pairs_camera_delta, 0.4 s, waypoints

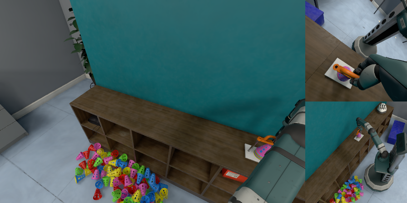R 689 208 755, 24 41 88, -53 81 -24, 0, tips 14 38 124, 20 51 125, 4 52 123. Base. Camera 834, 0 -76 -65

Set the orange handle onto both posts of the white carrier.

position x=+0 y=+2 z=+2 rotation rx=+0.0 ry=+0.0 rz=+0.0 thumb thumb_x=+2 thumb_y=+10 thumb_z=-3 index index_x=+0 index_y=-7 index_z=-3 middle middle_x=+0 middle_y=-2 middle_z=-1 | base forward=+0 left=+0 turn_left=+0.0
